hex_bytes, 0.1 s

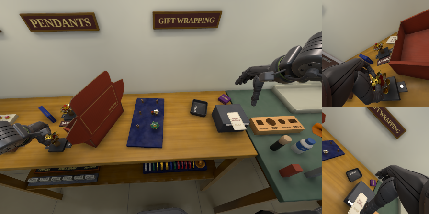R 275 307 332, 0 100 0, -9 0 100, 81, tips 13 -10 103, 18 89 104, 3 90 105, -11 90 102, -24 88 86. L -440 497 269, 5 100 3, 47 0 -88, 10, tips 14 -22 91, 16 -52 91, 5 -36 57, -8 -34 51, -18 -34 46. Base. Camera 565, 0 76 65, 100 0 0

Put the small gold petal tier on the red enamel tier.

800800800800800800000800800800800800800800800800800800800800800800800800800800800800E80800800800800800800800800800800800800800800800800800800
